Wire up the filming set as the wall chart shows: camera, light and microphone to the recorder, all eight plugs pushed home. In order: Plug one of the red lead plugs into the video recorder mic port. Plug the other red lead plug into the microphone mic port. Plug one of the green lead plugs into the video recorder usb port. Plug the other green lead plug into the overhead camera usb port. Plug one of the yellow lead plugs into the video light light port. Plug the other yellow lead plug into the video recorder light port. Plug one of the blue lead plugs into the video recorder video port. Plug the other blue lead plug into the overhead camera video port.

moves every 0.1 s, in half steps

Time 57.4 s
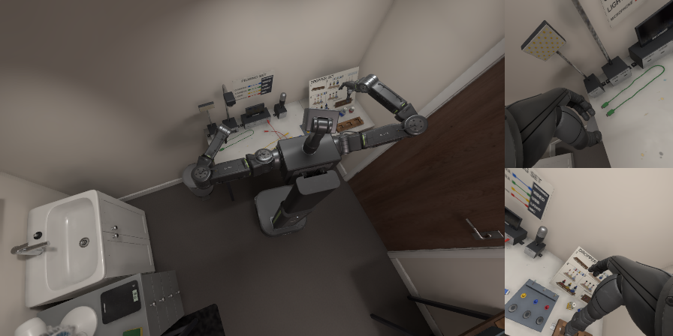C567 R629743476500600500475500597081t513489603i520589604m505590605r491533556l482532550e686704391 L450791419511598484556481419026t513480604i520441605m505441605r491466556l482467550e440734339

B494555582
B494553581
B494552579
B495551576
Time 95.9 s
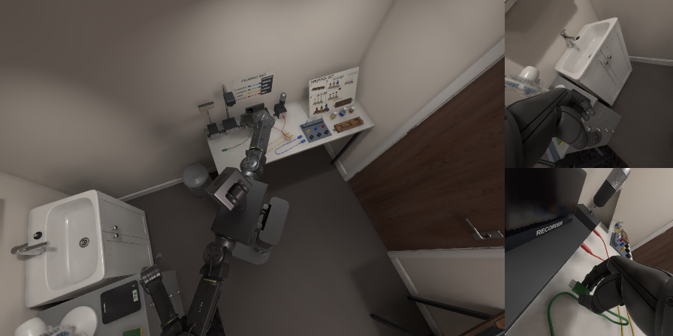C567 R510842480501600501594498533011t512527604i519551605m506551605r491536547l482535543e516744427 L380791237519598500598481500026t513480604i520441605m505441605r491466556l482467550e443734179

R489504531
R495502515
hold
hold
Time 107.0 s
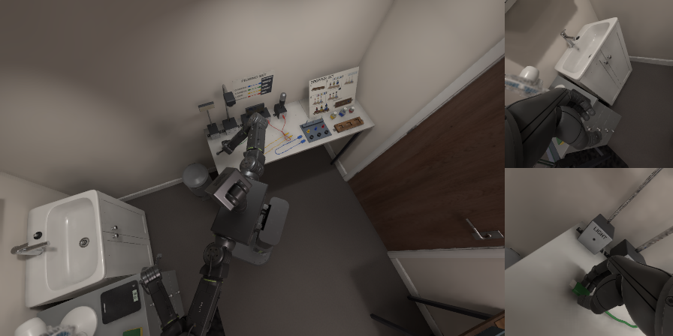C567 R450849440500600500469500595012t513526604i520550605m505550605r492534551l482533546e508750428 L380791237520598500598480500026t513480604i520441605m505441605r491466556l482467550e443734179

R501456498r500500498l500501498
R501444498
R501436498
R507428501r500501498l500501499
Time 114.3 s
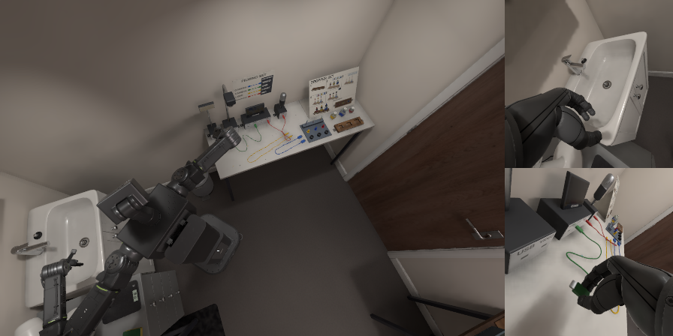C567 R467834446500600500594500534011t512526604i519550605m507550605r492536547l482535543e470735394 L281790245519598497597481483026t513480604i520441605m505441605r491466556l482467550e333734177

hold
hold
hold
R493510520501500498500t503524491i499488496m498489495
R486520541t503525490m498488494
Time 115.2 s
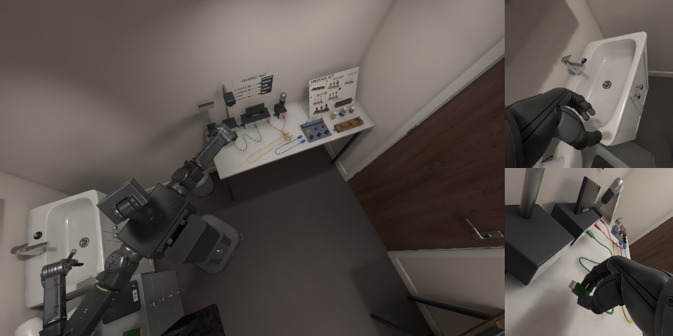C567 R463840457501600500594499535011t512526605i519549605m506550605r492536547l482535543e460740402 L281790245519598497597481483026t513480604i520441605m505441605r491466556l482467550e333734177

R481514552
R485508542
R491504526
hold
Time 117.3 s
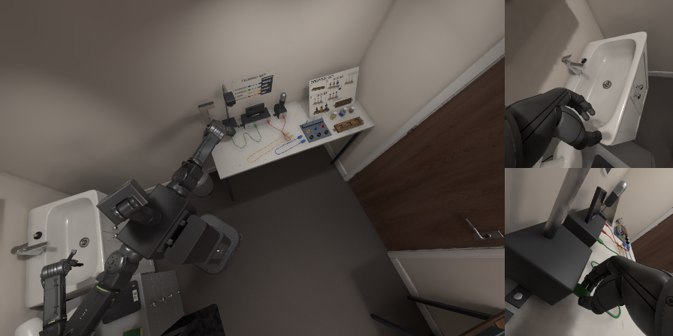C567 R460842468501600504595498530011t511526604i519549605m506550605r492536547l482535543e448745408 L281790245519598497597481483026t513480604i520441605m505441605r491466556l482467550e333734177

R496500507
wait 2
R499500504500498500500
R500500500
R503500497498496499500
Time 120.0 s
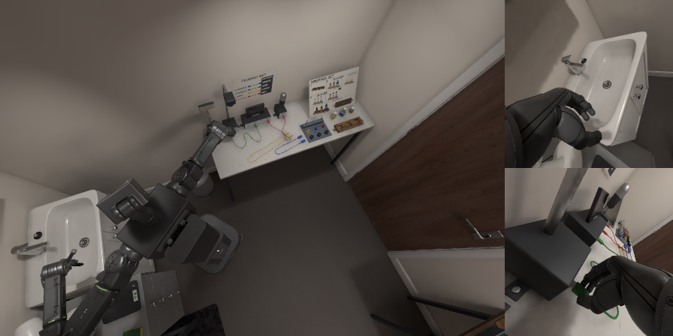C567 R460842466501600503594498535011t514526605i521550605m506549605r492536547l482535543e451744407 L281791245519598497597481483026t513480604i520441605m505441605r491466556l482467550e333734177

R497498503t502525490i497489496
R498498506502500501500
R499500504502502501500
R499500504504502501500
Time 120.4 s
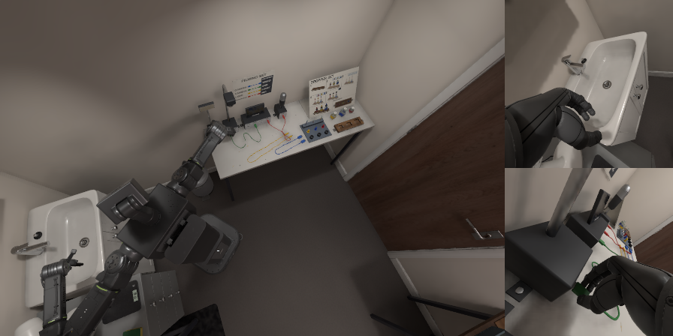C567 R459842467501600503594498535011t513526605i520550605m506549605r492536547l482535543e451744407 L281790245519598497597481483026t513480604i520441605m505441605r491466556l482467550e333734177

R499500504504504501500
R499498504
R498498506504504501500
R498498506
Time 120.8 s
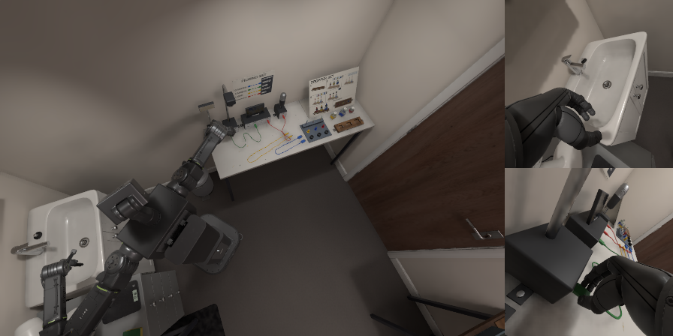C567 R459842468500600505594498533011t512526604i520550605m506550605r492536547l482535543e450744407 L281790245519598497597481483026t513480604i520441605m505441605r491466556l482467550e333734177

R498500506
hold
R497500503502500501500
hold
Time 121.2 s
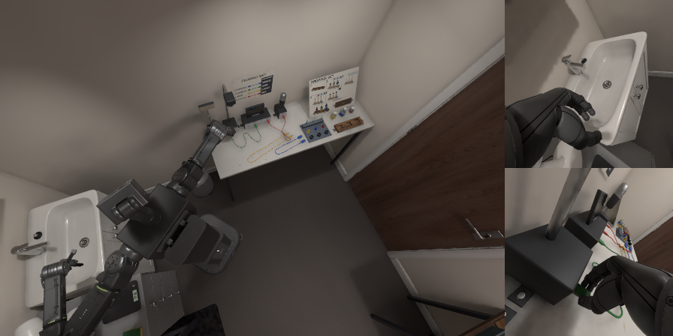C567 R459842468500600506595498533011t511526604i520550605m506550605r492536547l482535543e450745407 L281790245519598497597481483026t513480604i520441605m505441605r491466556l482467550e333734177

hold
hold
R496500505502502501500t506528488i498487494m498486493
R496500507503504503500t506529487i498486494m498485493
R495500509504506501500m499486493
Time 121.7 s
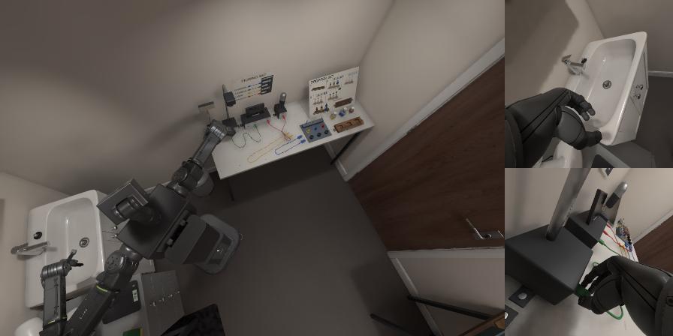C567 R459842468499600507595498531011t511526604i520549605m501549605r492536547l482535543e450745407 L281790245519598497597481483026t513480604i520441605m505441605r491466556l482467550e333734177

R495500509504506501500m502488494
R495500509506506502500i498487494m504489495
R495500509
R494500510506504502500t508529487m501486493
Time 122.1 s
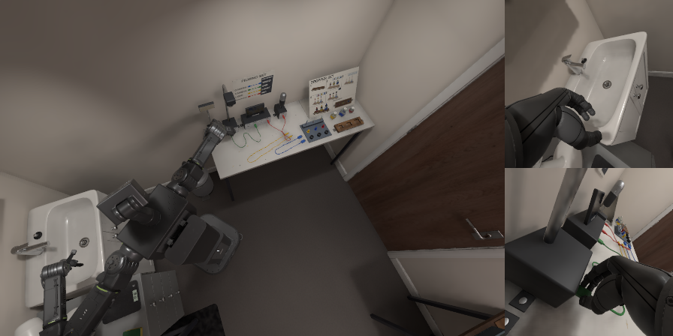C567 R459842469499600509596498529011t510526604i520549605m505551605r492536547l482535543e449745407 L281790245519598497597481483026t513480604i520441605m505441605r491466556l482467550e333734177

R492502512506504502500m499484492
R491502513506504502500
R491502513505504504500
Rt511528487
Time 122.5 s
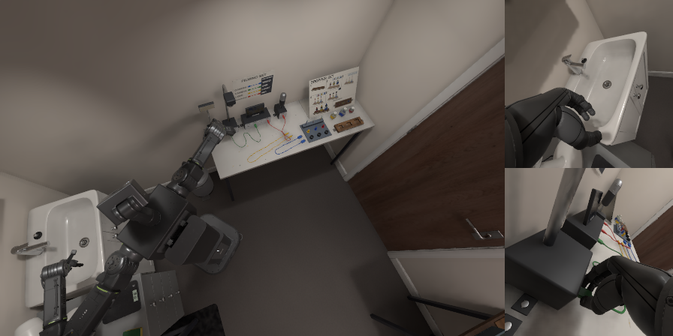C567 R459842470498599511597499526011t509527604i520549605m504551605r492536547l482535543e449745408 L281790245519598497597481483026t513480604i520441605m505441605r491466556l482467550e333734177

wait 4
Rt511529487
hold
hold
R496498505497496497500t506515495i498493497m500492496
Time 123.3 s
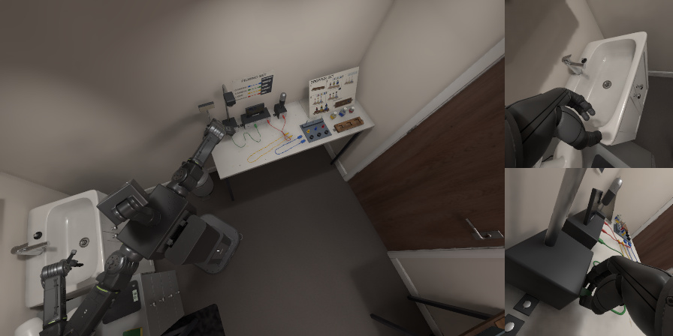C567 R458842470498599512597499526011t509526604i520549605m504551605r492536547l482535543e448745408 L281790245519598497597481483026t513480604i520441605m505441605r491466556l482467550e333734177

R499498502494492498500t499500500i500499500m500499500
R500498500494492498500t500499500i500501500m500501500
Rt500499500i500501500m500501500
Rt501499500i500502500m500502500
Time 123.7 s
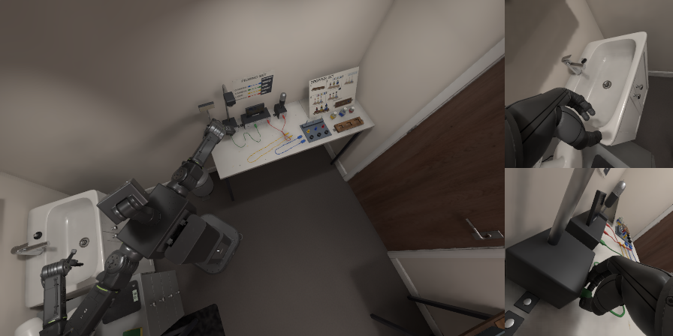C567 R458842470499600509596498529015t508524604i520551605m504553606r492536547l482535543e449745408 L281790245519598497597481483026t513480604i520441605m505441605r491466556l482467550e333734177

R500496497t501498500i500502500m500502500
R501492496t502492500i500509500m500508500r500498502l500500501
R502486494t503494500m500507499r500498503l501498503
R504476490i500506500m501505499r500498505l500498504
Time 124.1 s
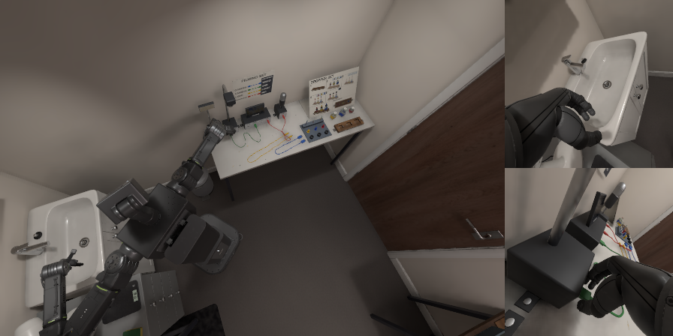C567 R458841470499600509596498530025t510520604i520557605m504558606r492535548l482535544e449745407 L281791245519598497597481483026t513480604i520441605m505441605r491466556l482467550e333734177

R505466485r500499504
R507454482t501500500
R507444477r500500502l501500501
R510438467r500500503l501500503
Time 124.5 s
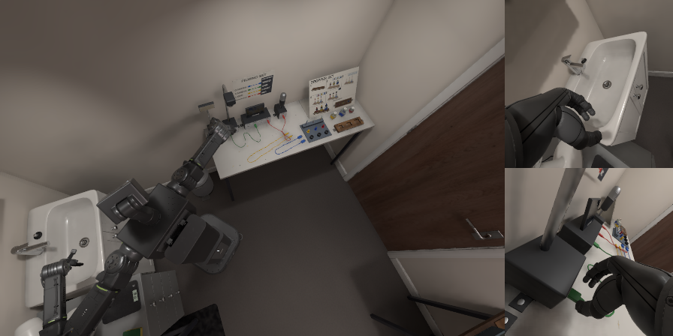C567 R459835468499600509596498529030t512518604i520561605m505561605r492534553l482533548e456741404 L281791245519598497597481483026t513480604i520441605m505441605r491466556l482467550e333734177

R514436456r500500502l500500501
R520442446497500503500l500500501
R522450435498498506500l500500501
R513454421495490509500r500500501
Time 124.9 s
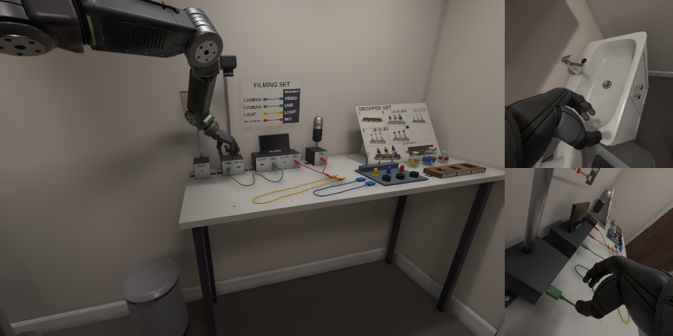C519 R472558454499600508599499515030t512518604i520561605m505561605r492534555l482533549e468468390 L261523269518598494593481468026t513480604i520441605m505441605r491466556l482467550e302467193

R481452414494478513500
R446452421490458515500
R415454432487442518500e538468432
R391458443482430517500e525472449
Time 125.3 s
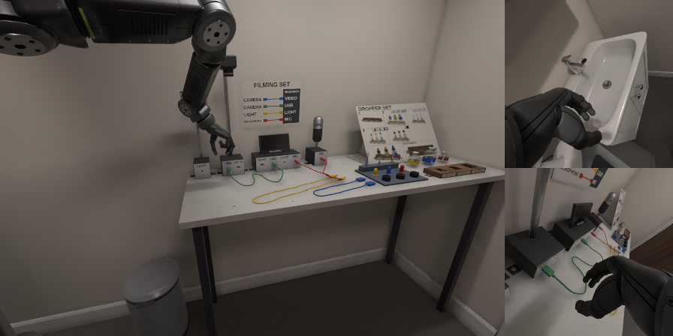C519 R465551441491600503594507533030t512518604i520561605m505561605r492534556l482533550e477462378 L261523269518598494593481468026t513480604i520441605m505441605r491466556l482467550e302467193

R381460449480424516500e516478463
R377460451479422515500e512482474
R374460452480422513500
R373462451481422512500
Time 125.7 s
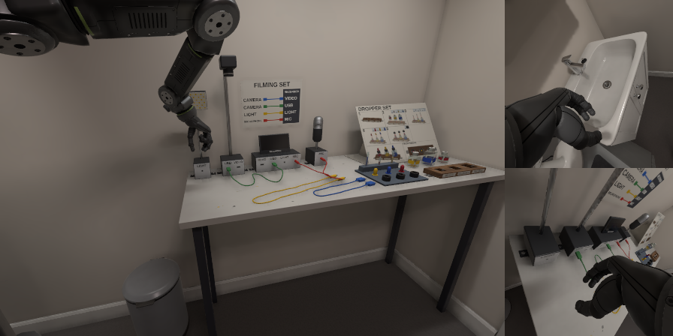C519 R446544433486598488572519567030t512518604i520561605m505561605r492534556l482533550e479459373 L261523269518598494593481468026t513480604i520441605m505441605r491466556l482467550e302466193

R373462451483422508500
R373462451482422505500
R373462451486422503500
R371462449489422503500e479510537
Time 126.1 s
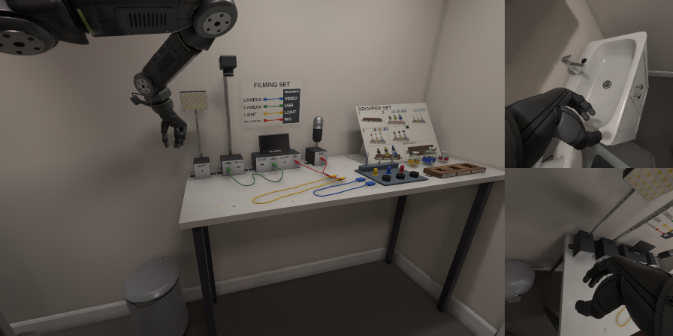C519 R428539426490596475542527587030t512518604i520561605m505561605r492534556l482533550e478457376 L261523269518598494593481468026t513480604i520441605m505441605r491466556l482467550e302466194

R371460449492422502500e479516541
R370460447494422501500e475522548
R372460448497422501500
R375462447501424503500
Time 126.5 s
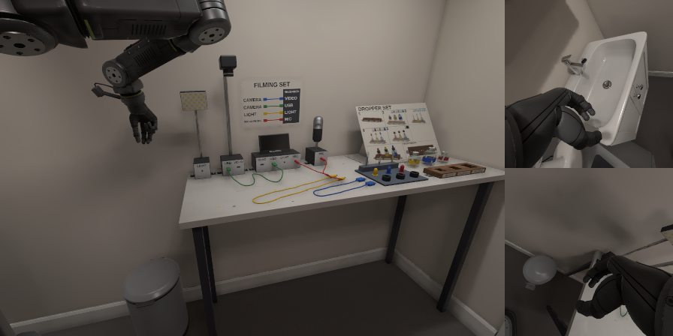C519 R406532416504595470497530595030t512518604i520561605m505561605r492534556l482533550e473460383 L261523269518598494593481468026t513480604i520441605m505441605r491466556l482467550e302467193

R381464449504428505500
R391466455506434506500
R404470465506440509500
R424476497506454509500
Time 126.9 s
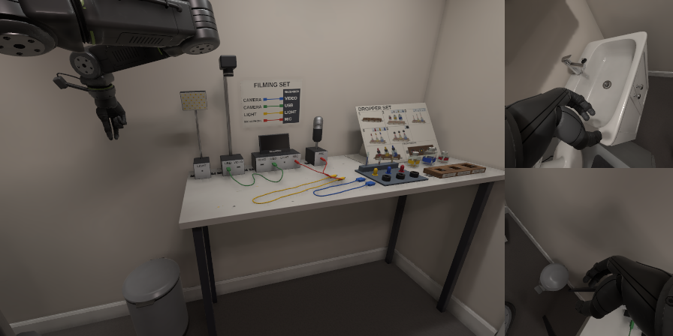C519 R389527410512596475465528590030t512518604i520561605m505561605r492534556l482533550e466464392 L261523269518598494593481468026t513480604i520441605m505441605r491466556l482467550e302467193

R444484529509470508500
R465490551509484508500
R479496555509494508500
R491498541
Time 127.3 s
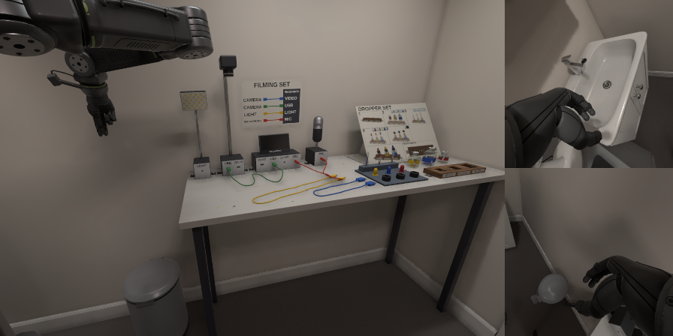C519 R380524416511598482449521583030t512518604i520561605m505561605r492534556l482533550e462466396 L261523269518598494593481468026t513480604i520441605m505441605r491466556l482467550e302467193

hold
hold
hold
hold
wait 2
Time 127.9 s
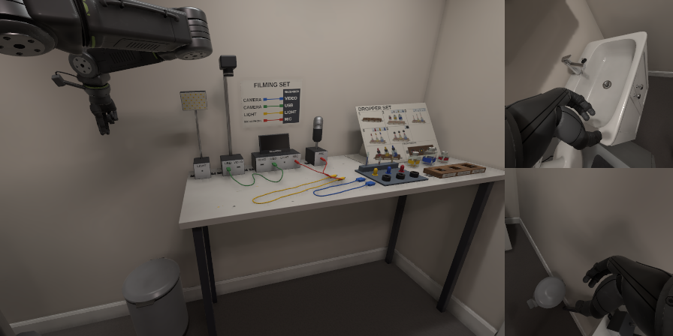C519 R379524419510598483449519584030t512518604i520561605m505561605r492534556l482533550e462466397 L261523269518598494593481468026t513480604i520441605m505441605r491466556l482467550e302467193

R502500501
hold
hold
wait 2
R495500497502496501500
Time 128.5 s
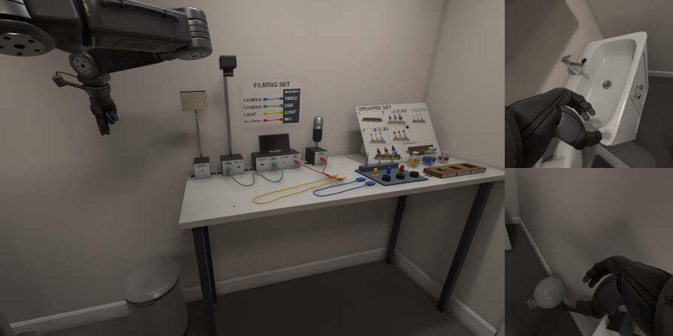C519 R379524419510598483449519584030t512518604i520561605m505561605r492534556l482533550e462466397 L261523269518598494593480468026t513480604i520441605m505441605r491466556l482467550e302467193

R479500496504488500500
R453504492510474504500
R420508485512458507500
R386514471515444514500
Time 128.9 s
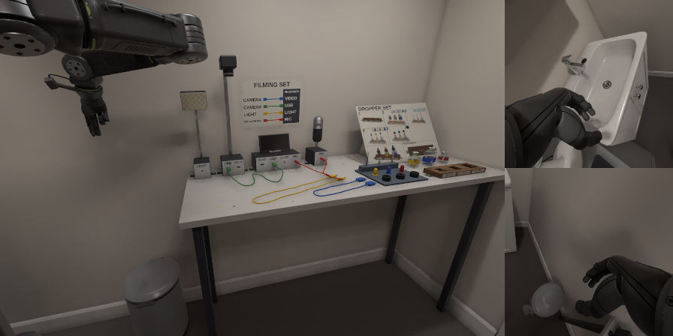C519 R370525418510599490436514575030t512518604i520561605m505561605r492534556l482533550e458468400 L261523269518598494593481468026t513480604i520441605m505441605r491466556l482467550e302467193

R356520452518430521500e416554554 Le498500499
R332522425519420531500e403580550
R317522397518416542500e400610539
R314516376515418555500e399640517
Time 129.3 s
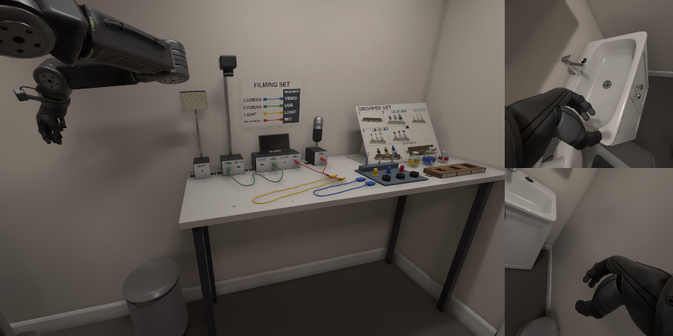C519 R343529406496600501409496541030t512518604i520561605m505561605r492534556l482533550e443479409 L261523269519598494593480468026t513480604i520441605m505441605r491466556l482467550e302466194

R319506363512426567500e404670487
R337494364511440576500e417690452
R363484383510458582500e437700413
R397478419509482584500e460698373
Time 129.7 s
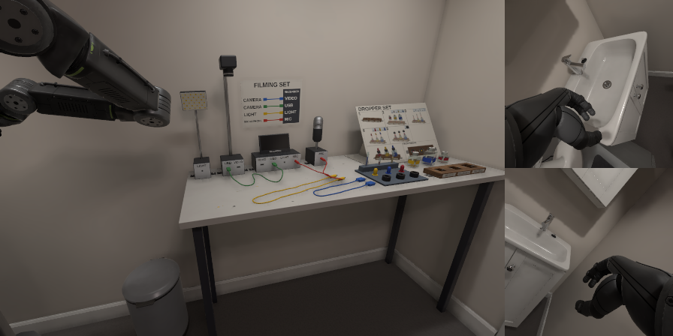C519 R315528385457590499410457508030t512518604i520561605m505561605r492534556l482533550e428507404 L261523269519598494593480468026t513480604i520441605m505441605r491466556l482467550e302466193

R436486462509504576500e483686336
R477504507511528566500e504664306
R516530543514544549500e518636287
R553560566516556531500e527602281
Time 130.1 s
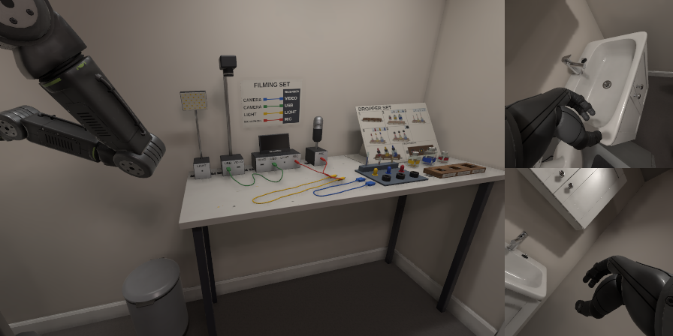C519 R309527384431572507429430513030t512518604i520561605m505561605r492533556l482533550e427534378 L261523269519598494593480468026t513480604i520441605m505441605r491466556l482467550e302466193

R582584576516562515500e531570286
R603598572516562501500e531540300
R611600560515556491500e527518323
R606590546512548484500e519504354
